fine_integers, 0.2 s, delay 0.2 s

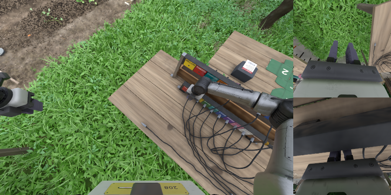R 488 -307 52, 0 0 -100, -66 -75 0, 12. L 330 451 334, 0 0 -100, 34 -94 0, 25. Base. Head 0 69. Camera 216 0 740, 36 0 -93, 0 -100 0
48826,-30688,5242,-29366,11056,-48,1224,33008,45073,33365,30924,5446,-23,2507,0,0,0,7,12004

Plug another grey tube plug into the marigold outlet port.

48730,-30686,5347,-29373,11050,-55,2524,32976,45045,33332,30921,5445,-26,2507,-28,22,1,-7,11995
